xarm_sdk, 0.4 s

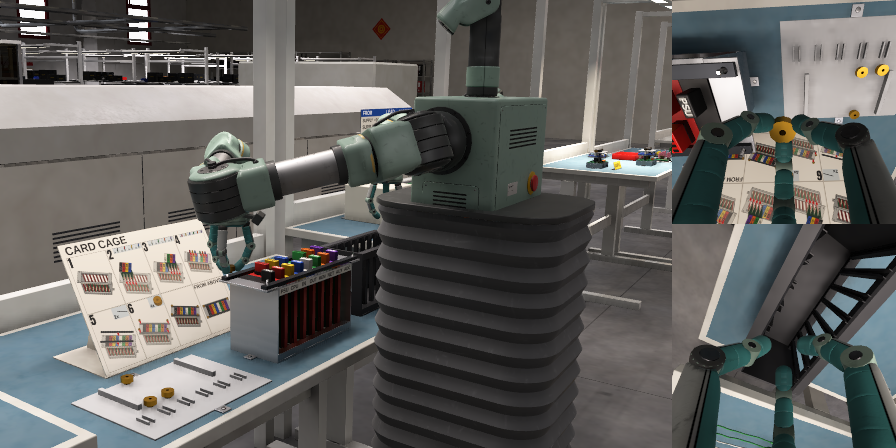R 466 -390 250, 1 1 -100, 100 -1 1, 30, tips 0 -23 147, 20 12 146, -20 11 147. L 468 263 231, 0 0 -100, -45 89 0, 19, tips 0 17 146, 17 -10 146, -14 -8 146. Base. Camera -562 1376 627, 55 -81 -20, -83 -56 2
right.set_servo_cartesian([466.3, -389.6, 250.2, 179.6, -0.4, 89.5])
right.set_gripper_position(180)
right.move_thumb(0.0, -23.0, 146.5)
right.move_index(19.8, 11.7, 146.1)
right.move_middle(-20.1, 11.3, 146.7)
left.set_servo_cartesian([467.8, 262.8, 230.9, 179.9, 0.0, -153.0])
left.set_gripper_position(113)
left.move_thumb(0.0, 16.9, 146.1)
left.move_index(16.6, -9.5, 146.2)
left.move_middle(-14.2, -8.2, 146.4)
base.move(0.0, 0.0, 0.0)

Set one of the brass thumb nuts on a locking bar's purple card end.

right.set_servo_cartesian([466.4, -390.0, 250.0, 179.6, -0.4, 89.5])
right.set_gripper_position(181)
right.move_index(19.1, 11.6, 146.3)
right.move_middle(-20.4, 11.4, 146.8)
left.set_servo_cartesian([484.9, 153.0, 235.4, 180.1, 0.1, -153.0])
left.set_gripper_position(25)
left.move_thumb(0.0, 9.9, 143.1)
left.move_index(5.6, -3.5, 140.2)
left.move_middle(-4.2, -2.2, 141.4)
base.move(-0.2, -0.2, 0.0)
